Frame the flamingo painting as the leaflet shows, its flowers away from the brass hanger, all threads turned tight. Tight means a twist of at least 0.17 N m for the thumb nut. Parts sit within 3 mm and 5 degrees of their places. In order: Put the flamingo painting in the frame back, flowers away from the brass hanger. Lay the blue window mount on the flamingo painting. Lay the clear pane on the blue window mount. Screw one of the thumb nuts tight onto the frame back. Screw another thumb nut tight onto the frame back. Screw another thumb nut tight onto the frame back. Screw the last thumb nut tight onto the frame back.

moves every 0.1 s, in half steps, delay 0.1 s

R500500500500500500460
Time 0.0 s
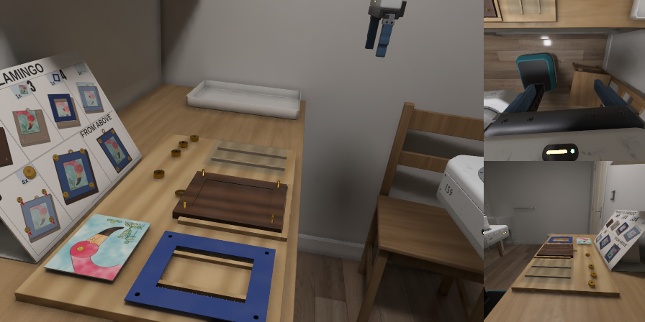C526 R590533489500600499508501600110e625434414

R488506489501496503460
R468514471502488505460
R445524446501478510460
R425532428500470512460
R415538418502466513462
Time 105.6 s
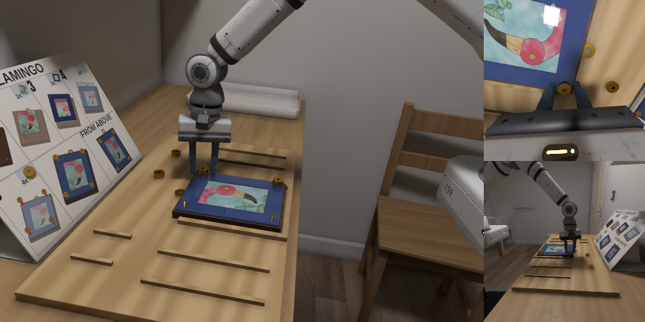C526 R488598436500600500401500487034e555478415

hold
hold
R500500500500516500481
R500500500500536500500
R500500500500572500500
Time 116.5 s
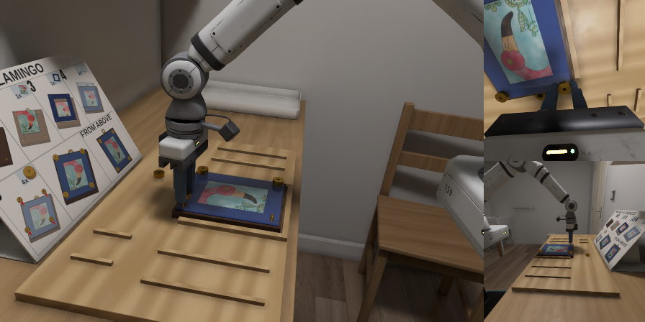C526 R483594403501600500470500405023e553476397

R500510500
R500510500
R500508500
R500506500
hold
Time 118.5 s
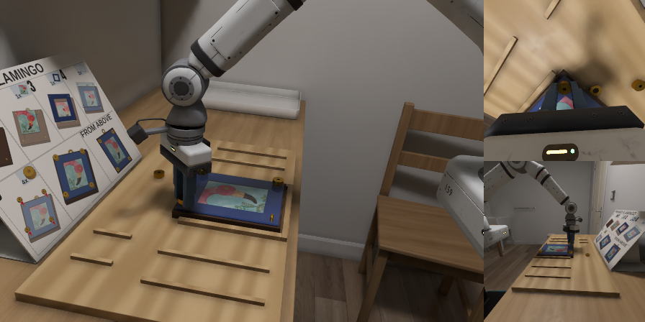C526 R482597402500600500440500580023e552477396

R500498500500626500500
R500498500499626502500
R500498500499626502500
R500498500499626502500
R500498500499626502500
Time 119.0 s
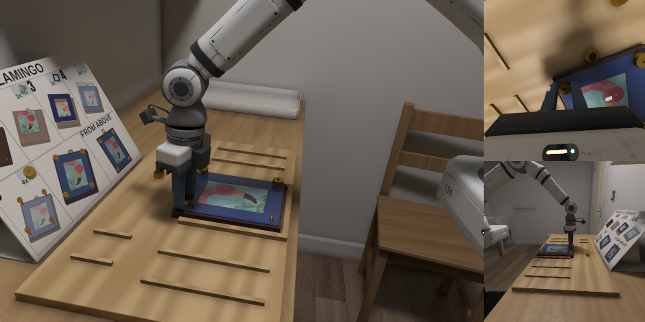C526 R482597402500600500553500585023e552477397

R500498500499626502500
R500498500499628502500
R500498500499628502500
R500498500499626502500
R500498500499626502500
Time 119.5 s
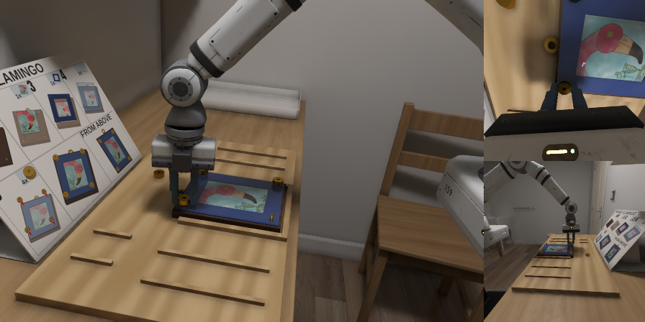C526 R482597402501600500600499491023e551477397

R500498500499626502500
R500498500501626503500
R500498500501626503500
R500498500501620503500
R500498500499578502500
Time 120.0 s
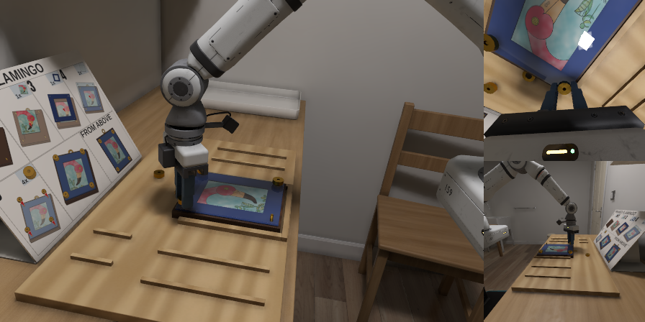C526 R482597402500600500538500408023e551477397

R500498500500532500500
hold
hold
R500498500500486500510
R500498500500464500500
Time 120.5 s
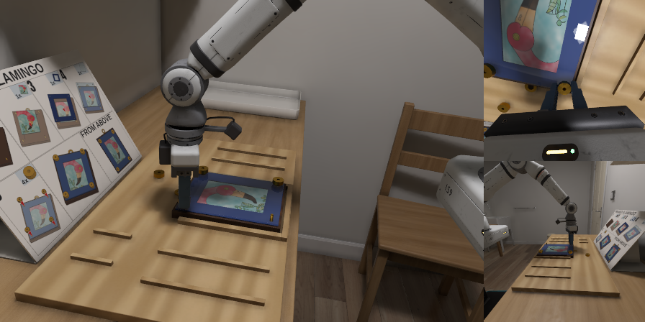C526 R482597402500600500516500401023e551477397

R500498500502428501500
R500500500500396500500
R501500498500378500500
R500500500501374498500
R502498501501374498500
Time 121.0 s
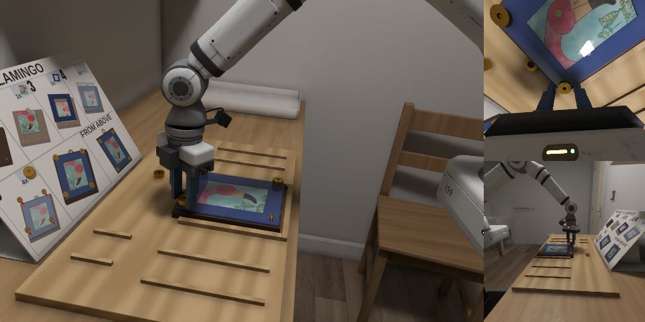C526 R482597402500600500580500440033e552477397

R500498500500374500500
R500500500500374500500
R500500500500374500500
R500500500501372498500
R502500501501374498500
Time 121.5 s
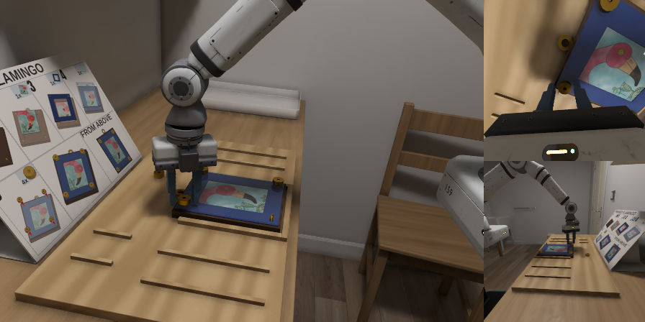C526 R482597402500600500590500543033e552477397

R503500499500374500500
R501500498500374500500
R500498500500374500500
R500498500501374498500
R500498500501374498500
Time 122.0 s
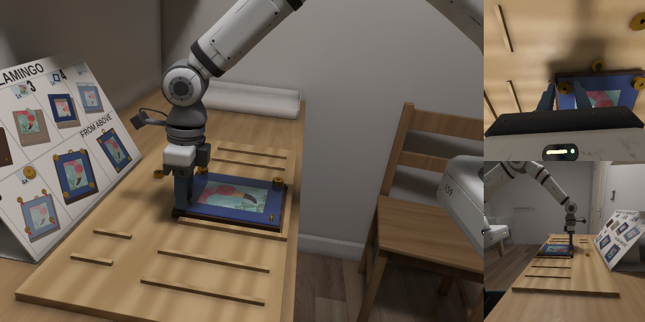C526 R482597402500600500503500600033e552477397

R500500500500372500500
R500500500500372500500
R502500501500374500500
R500500500502374501500
R500500500502374501500
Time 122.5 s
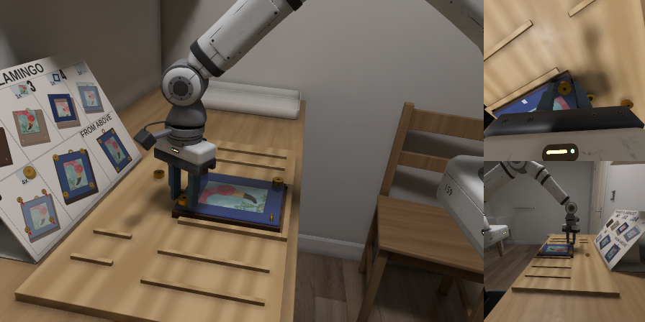C526 R482597402500600500412500548033e552477397

R500498500501374498500
R500498500501374498500
R500500500500374500500
R502500501500374500500
R502500501500374500500
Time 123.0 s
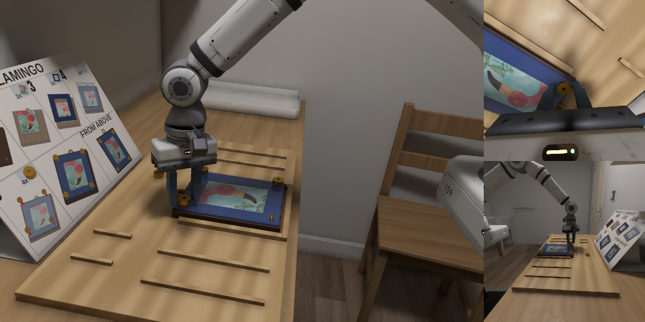C526 R482597402500600500417500444033e552477396

R500500500500382500500
R500500500500422500500
hold
R500498500500494500500
hold
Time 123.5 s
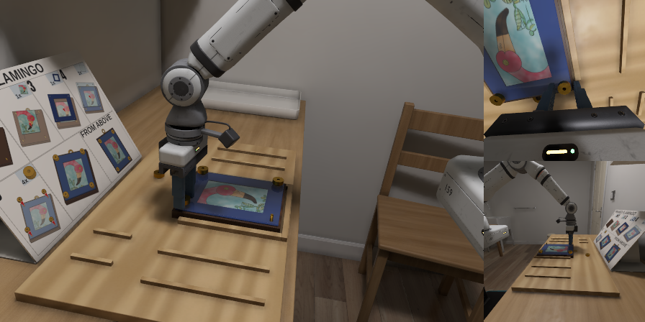C526 R482597402500600500471500404033e552477397

hold
R500500500500516500481
R500500500500538500500
R500500500500574500500
R503500499500604500500
R501500498500622500500
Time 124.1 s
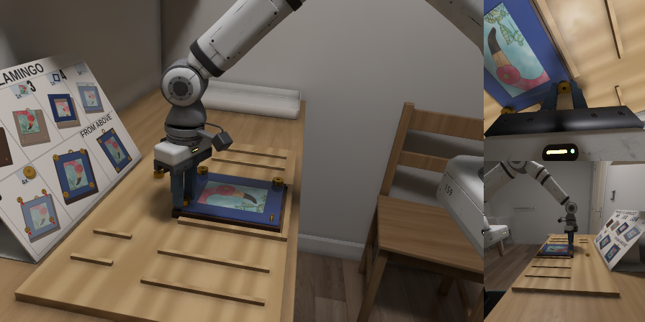C526 R482597402500600500440500420023e552477397

R501500498500626500500
R501500498499626502500
R501500498499626502500
R501500498499626502500
R499500497499628502500
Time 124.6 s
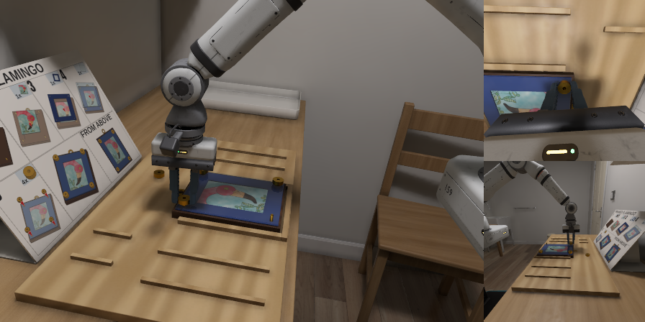C526 R482597403500600500401500516023e552477397

R499500497499628502500
R498500499499626502500
R498500499499626502500
R498500499499626502500
R498500499499628502500
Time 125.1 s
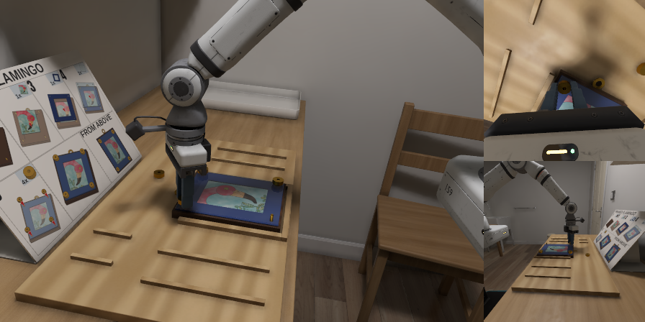C526 R483597402500600500470500595023e552477397

R498500499499628502500
R497500501499626502500
R497500501499626502500
R497500501499626502500
R499500502499628502500
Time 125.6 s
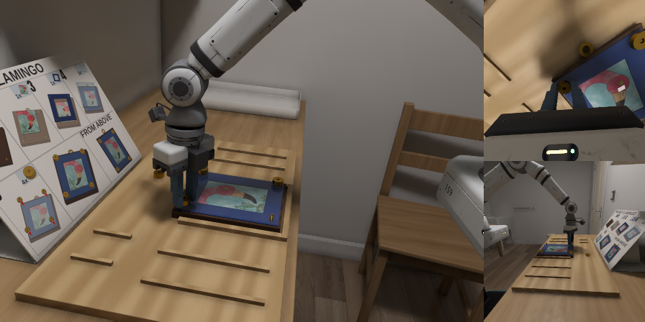C526 R483597402501600500571500570023e551477397

R499500502499628502500
R499500502499626502500
R499500502501626503500
R499500502502626501500
R500500500500628500500
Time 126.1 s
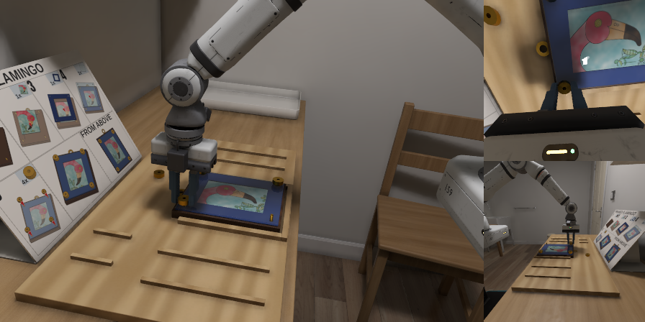C526 R482597402500600500595500469023e551477397

R502500501499628502500
R502500501499626502500
R502500501500618500500
R502500501500578500500
R503500499500534500500
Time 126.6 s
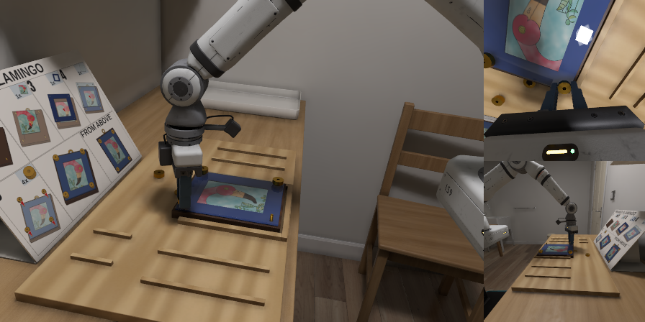C526 R482597402500600500520500402023e551477397

hold
hold
R503500499500484500511
R503500499500462500500
R503500499501426498500
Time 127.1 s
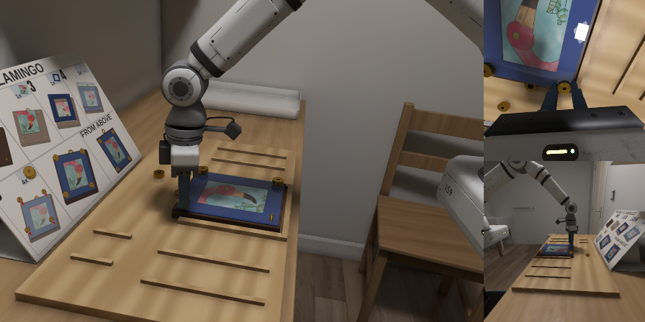C526 R482597402500600500519500402023e552477397

R502500501501394498500
R498498499500376500500
R500498500500372500500
R500498500500372500500
R500500500500374500500
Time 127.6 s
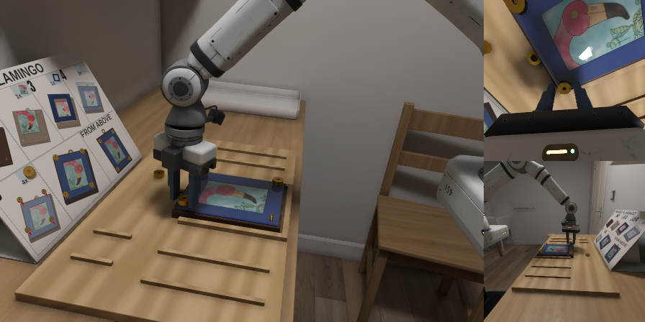C526 R482597402500600500591500458034e551477397

R500500500500374500500
R502500501500374500500
R500500500501372498500
R500500500503372499500
R500500500500374500500
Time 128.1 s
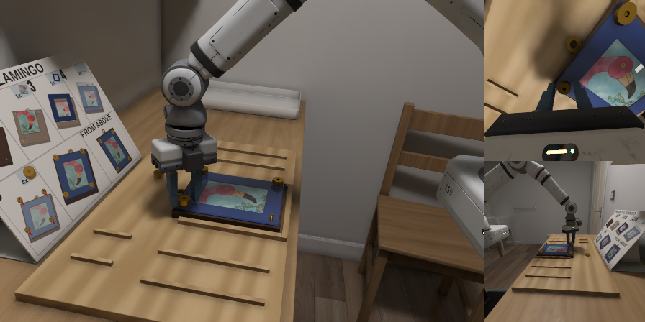C526 R482597402500600500585500553034e551477397

R501498498500374500500
R500498500500374500500
R500500500501372498500
R502500501501372498500
R500500500500374500500
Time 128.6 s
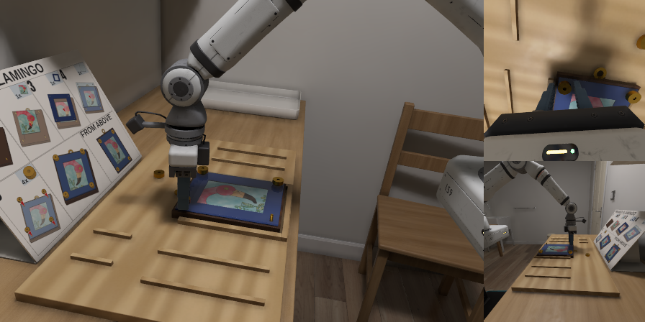C526 R482597402500600500480500598034e551477397

R500498500500374500500
R500498500500374500500
R500500500502372501500
R500500500502372501500
R500500500501374498500
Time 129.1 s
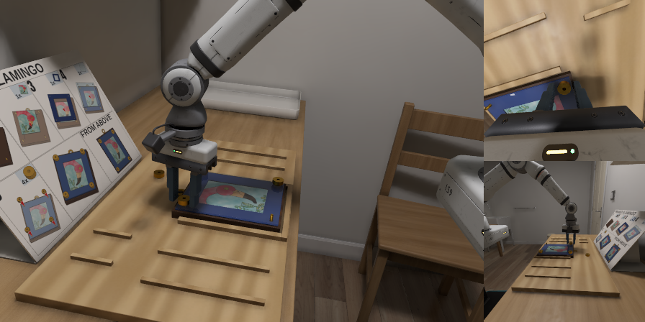C526 R482597402500600500404500527034e552477397

R500498500501374498500
R502500501500374500500
R503500499500372500500
R502500501500372500500
R498500499500382500500
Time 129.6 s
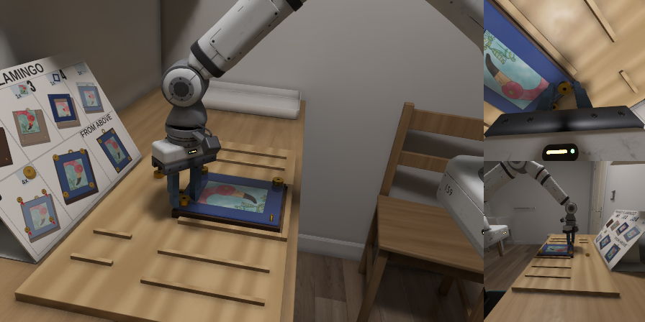C526 R483597402500600500432500426034e552477397

R500498500500422500500
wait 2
R500500500
R500500500500500500500
R500500500500508500481
R500500500500524500500
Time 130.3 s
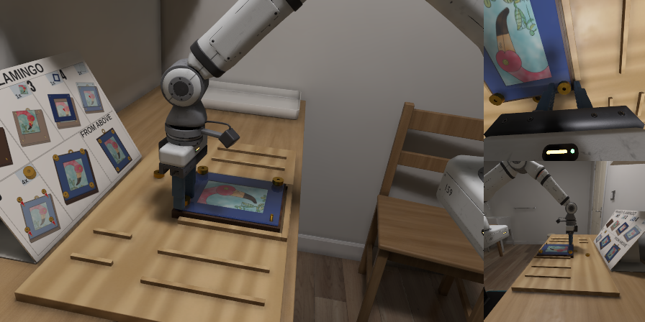C526 R482597402500600500472500404034e552477397

R500500500500554500500
R500500500500590500500
R500500500500616500500
R500500500500624500500
R500500500499626502490
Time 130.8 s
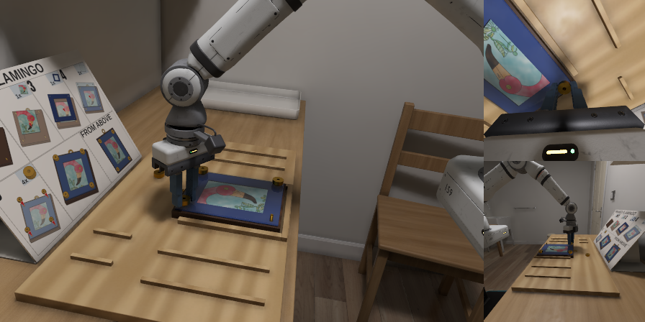C526 R482597402500600500425500434023e551477397

R500500500499626502500
R500500500500628500500
R500500500500628500500
R500500500499628502500
R500500500499626502500
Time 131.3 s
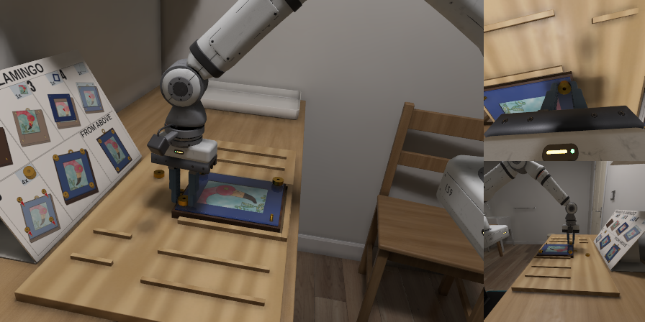C526 R482597402500600500407500537023e551477397

R500500500499626502500
R500500500500626500500
R500500500500628500500
R500500500500628500500
R500500500500628500500
